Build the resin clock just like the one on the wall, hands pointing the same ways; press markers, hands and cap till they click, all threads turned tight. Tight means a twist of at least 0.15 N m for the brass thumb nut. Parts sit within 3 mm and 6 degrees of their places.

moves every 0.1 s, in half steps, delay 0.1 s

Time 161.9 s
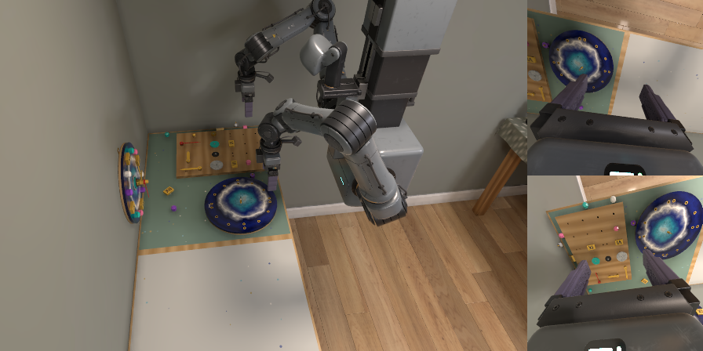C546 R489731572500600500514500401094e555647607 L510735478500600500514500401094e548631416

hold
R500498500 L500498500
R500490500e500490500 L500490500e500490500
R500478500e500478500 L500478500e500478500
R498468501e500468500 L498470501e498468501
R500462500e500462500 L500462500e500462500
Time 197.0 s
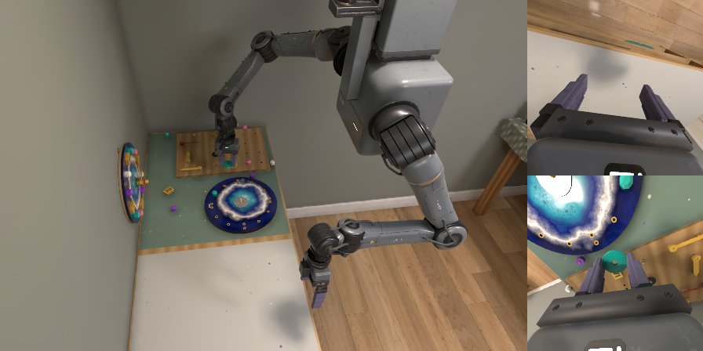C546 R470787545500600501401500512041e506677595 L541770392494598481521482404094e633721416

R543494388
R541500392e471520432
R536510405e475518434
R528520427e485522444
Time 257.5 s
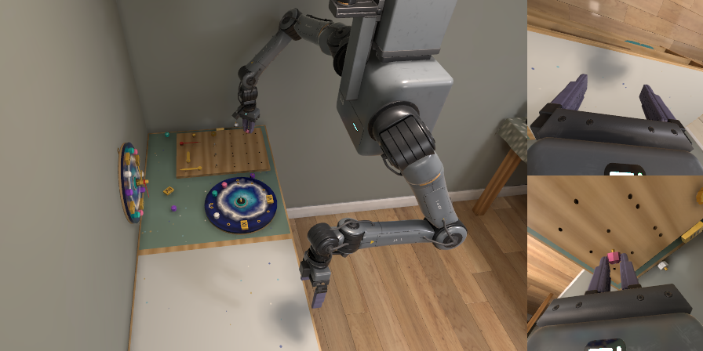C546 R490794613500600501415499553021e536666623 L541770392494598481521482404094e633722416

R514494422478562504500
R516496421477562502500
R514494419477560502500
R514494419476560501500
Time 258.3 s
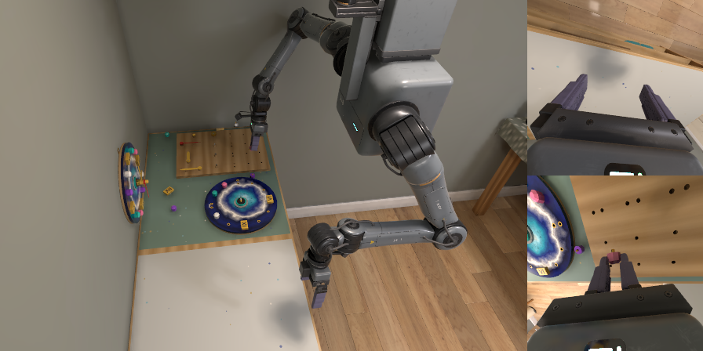C546 R496792577486595473491526596021e543666626 L541770392494598481521482404094e633722416

R514494419473558488500e494512495
R516496421472558486500
R516496421472558483500
R516496421472556479500
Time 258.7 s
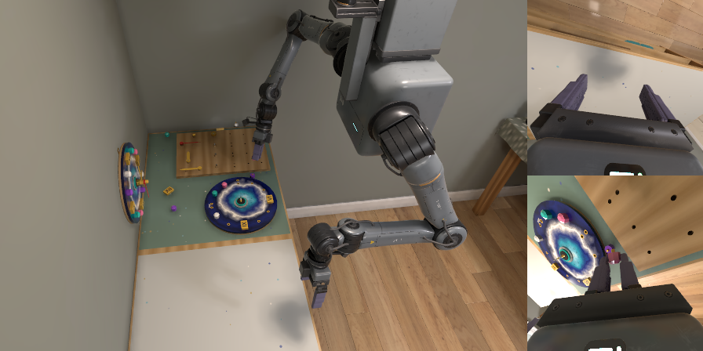C546 R499791560480590462536543583021e541669625 L541770392494598481521482404094e633722416

R514494419469552478500
R516496421469552478500
R516496421468552477500
R516496421466550475500
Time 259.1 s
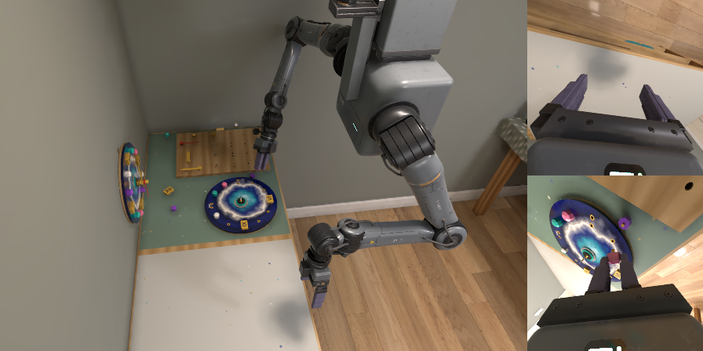C546 R503790542476584451572549550021e540675622 L541770392494598481521482404094e633722416

R515496424465548476500
R515494424465548476500
R514494422464550475500e496544478
R512496423464548475500e497550472
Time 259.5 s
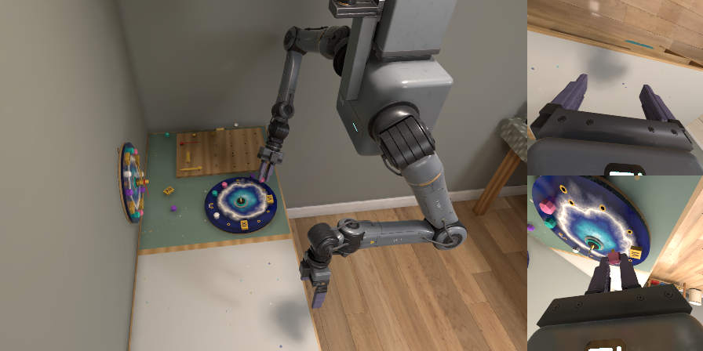C546 R506789525470575440591541506021e539683619 L541770392494598481521482404094e633722416

R514496425465548476500e503556470
R514498425465548476500
R513500428465548476500
R509510438470540480500
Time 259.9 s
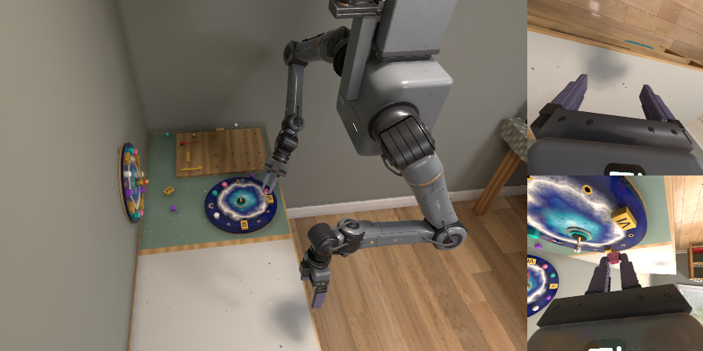C546 R509788508460564434591519463021e539695612 L541770392494598481521482404094e633722416

R508522454476532485500
R504526475487518492500
R504524492
R498514501500500500500
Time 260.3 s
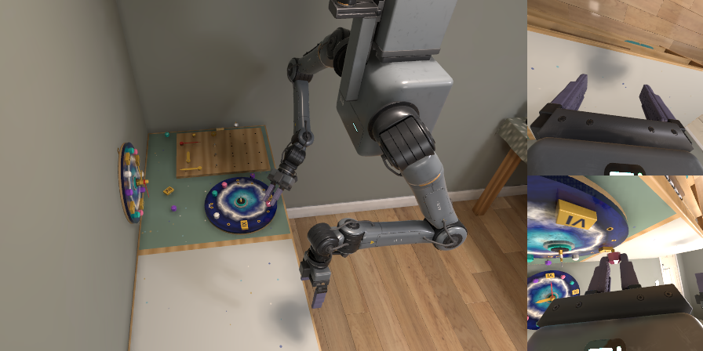C546 R511792497451557434580500441021e543707604 L541770392494598480521482404094e633722416

hold
hold
hold
hold
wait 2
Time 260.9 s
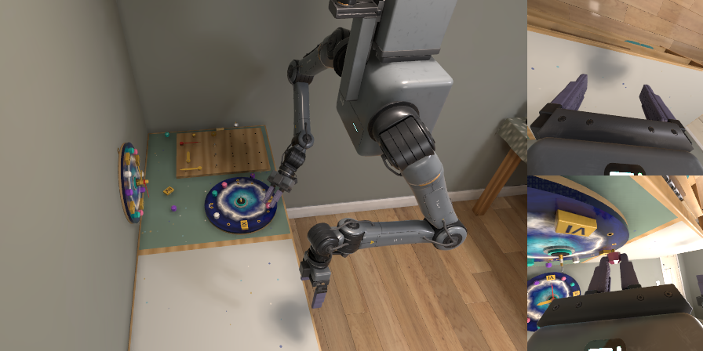C546 R511794497451557434580500441021e543708603 L541770392494598481521482404094e633722416

R500514500497502500500
R501526502
R501528502
R500524500
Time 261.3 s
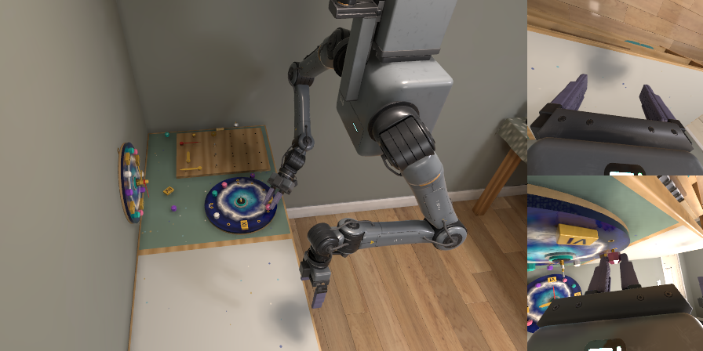C546 R511797498451556434580499440021e544710602 L541770392494598481521482404094e633722416

R500518500
R501512502
R501508502
R501510502
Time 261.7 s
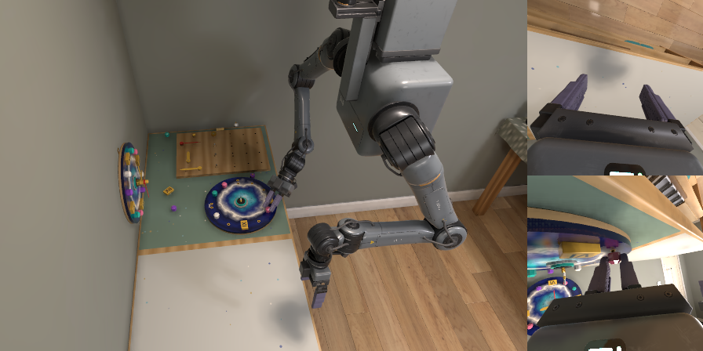C546 R511801498451556434580499440021e544711600 L541770392494598481521482404094e633722416

hold
R501502502500500500500
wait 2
R501506502
R501512502
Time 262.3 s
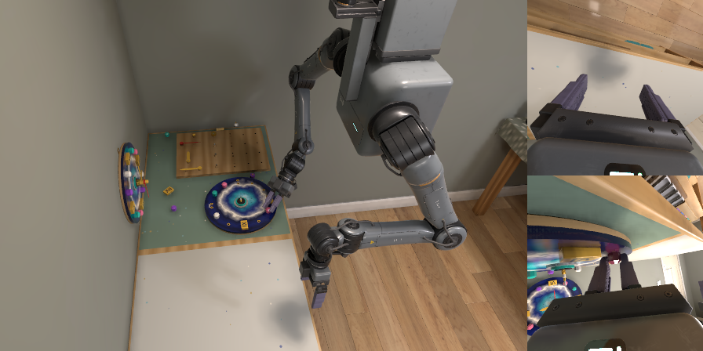C546 R511802498450556433580499440021e545712600 L541770392494598481521482404094e633722416

R501516502
R501520502
R501524502
R501528502
